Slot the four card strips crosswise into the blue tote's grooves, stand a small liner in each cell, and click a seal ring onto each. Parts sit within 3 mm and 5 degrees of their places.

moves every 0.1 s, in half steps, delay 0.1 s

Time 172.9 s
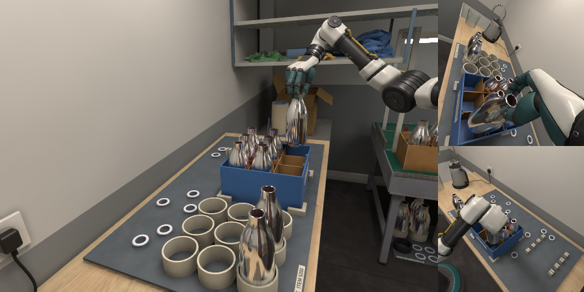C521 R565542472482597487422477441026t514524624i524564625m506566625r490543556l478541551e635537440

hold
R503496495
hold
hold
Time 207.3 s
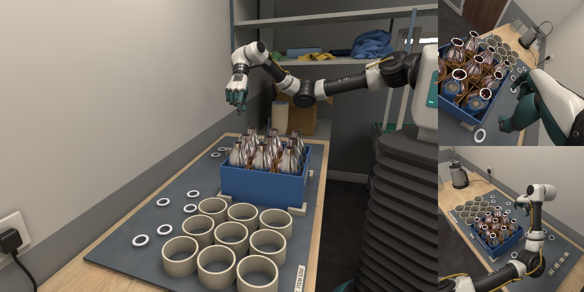C521 R518561496499600493470493405040t515509619i515584619m506544574r490540566l478539559e591552533

R484602537504508500500t500500499i500499496m500499500
R485602535506508499500t500500496i500499496
R484602533506506499500t499503494i500497496m500500499r500500499
R485602531504506500500t500501495i500499495m500501500r500500501
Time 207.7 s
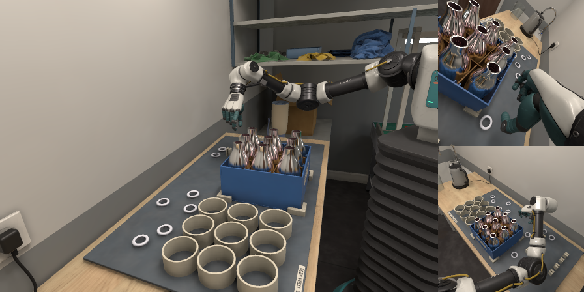C521 R514581503500600496466496406033t516513613i515580613m506543574r490540566l479539559e595557536

R485604531504506500500t500500501i500499499r499500500
R488604530504506500500t500502501i500496498m500500498r500500498l500500498
R490604522504504500500t499500500i500501500m500499500r501500500l500500501
R496596514t500503499i500498499m500500499r500500499l500500499
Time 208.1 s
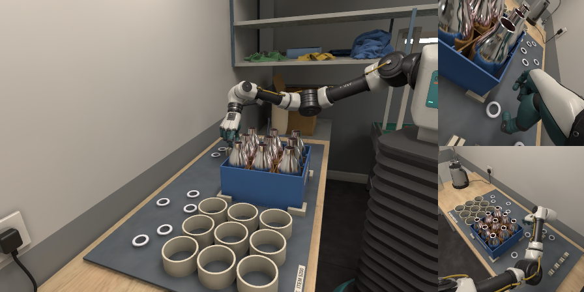C521 R511602510500600499462499407030t515515612i515577612m506544573r490540565l479539558e597563533

R498578506503502499500t501505498i501495498m500500497r500500497l500500498
R501552503t500499500i500500499m500500501r500500501l500500501
R503524499t500501499i500499499m501500500r500501500l501500500
Rt500496498i500505499m500500503r500500502l500500502
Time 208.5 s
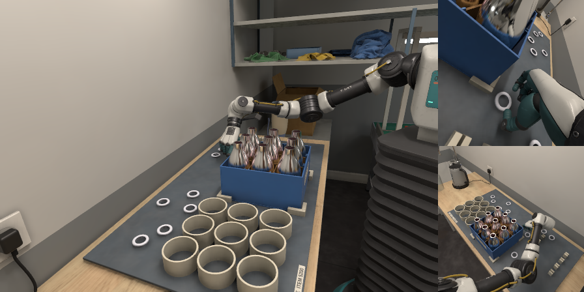C521 R510616511501600500461500408027t515517610i516576610m506543572r490540564l479539558e596568528

Rt500497498r500500501l500500501
hold
R503496499
R504506498
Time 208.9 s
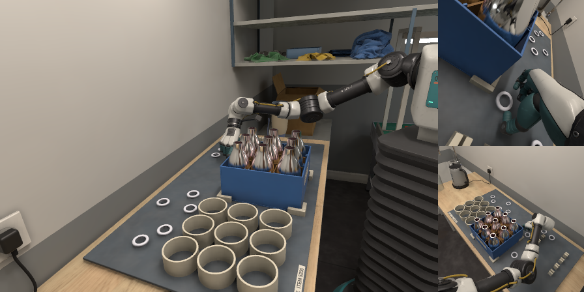C521 R510617511500600500461500408032t515514608i516580609m506543574r490540566l479539560e596569528

R505522496499500502500
R508532495
R507534497
R505522496
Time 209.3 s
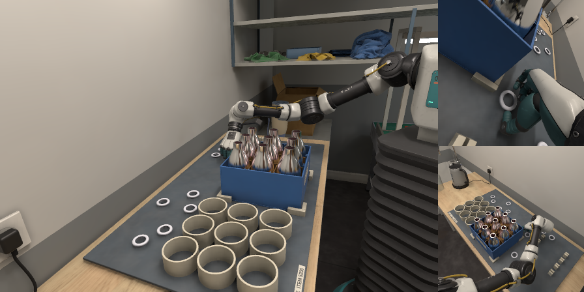C521 R511621511500600500461500408032t515514608i516580609m506543574r490540566l479539560e597570527

R504510498
hold
Rt500500501i499500501
hold
Rt501505499i500495499
